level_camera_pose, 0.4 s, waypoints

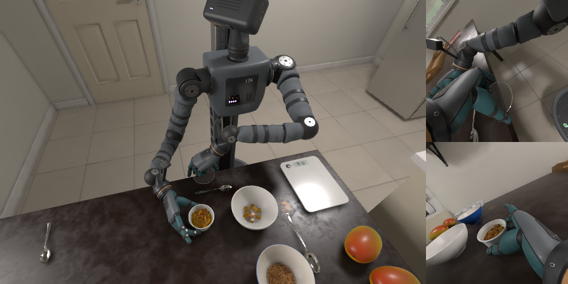R -52 682 304, 91 38 -17, -10 -20 -98, 90, tips 14 11 127, 26 143 97, 3 89 127, -14 82 125, -29 104 102. L -51 705 504, 0 100 0, 97 0 25, 68, tips 15 10 124, 15 -103 124, 6 -44 74, -10 -40 66, -21 -39 59. Camera 1464, -1 73 69, 100 1 0
R487670326591538483490480402090t500500500i500500500m500500500r500500500l500500500 L487676376500600500597500525068t500500500i500500500m500500500r500500500l500500500

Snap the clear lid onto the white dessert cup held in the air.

R487670326591538483490480402076t499513499m500493499r501494500 L487676376500600500597500525057t500494501i500508501r500501499
